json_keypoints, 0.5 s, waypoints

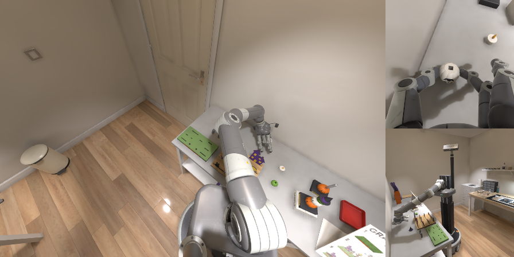R 670 -257 59, -20 -61 -77, -97 25 5, 43, tips 0 -35 175, 30 101 174, 0 31 178, -30 101 174. Base. Camera 11 175 961, 56 14 -81, 25 -97 0
{"arm": {"points": [694.1, -184.2, 151.2, 700.6, -265.3, 57.5, 640.0, -249.5, 60.6], "thumb": [0.0, -35.0, 175.5], "index": [30.3, 101.0, 174.0], "middle": [0.0, 30.9, 177.6], "ring": [-30.3, 100.5, 173.9]}, "base": [0.0, 0.0, 0.000]}

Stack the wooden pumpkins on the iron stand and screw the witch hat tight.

{"arm": {"points": [669.7, -231.2, 185.5, 681.5, -269.0, 69.7, 637.4, -250.1, 69.0], "thumb": [0.0, -22.6, 172.7], "index": [30.3, 97.6, 175.3], "middle": [0.0, 12.5, 172.2], "ring": [-30.3, 94.2, 176.3]}}
